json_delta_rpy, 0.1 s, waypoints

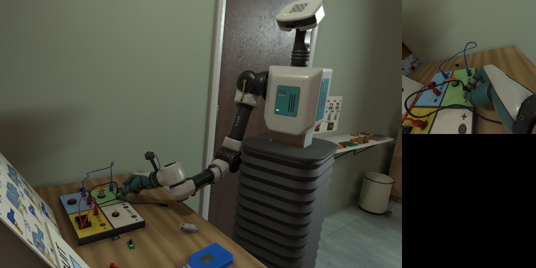R 499 -418 41, 70 -38 -60, -47 -88 2, 0, tips 17 37 124, 17 58 125, 6 45 63, -10 43 56, -22 42 51. Base. Camera 1079 368 501, -78 -58 -22, -61 79 7

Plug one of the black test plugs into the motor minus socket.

{"arm": {"position": {"x": -0.9, "y": -0.6, "z": -11.9}, "rotation": {"roll": 0.4, "pitch": 1.1, "yaw": 0.0}, "thumb": {"thumb_x": 1.2, "thumb_y": 23.0, "thumb_z": -9.9}, "index": {"index_x": 3.2, "index_y": -23.5, "index_z": -10.9}, "middle": {"middle_x": 0.0, "middle_y": 0.0, "middle_z": -0.5}, "ring": {"ring_x": -0.2, "ring_y": -0.8, "ring_z": 0.6}, "little": {"little_x": 0.5, "little_y": 0.0, "little_z": -0.1}}, "base": {"forward": 0.3, "left": -0.1, "turn_left": 0.1}}
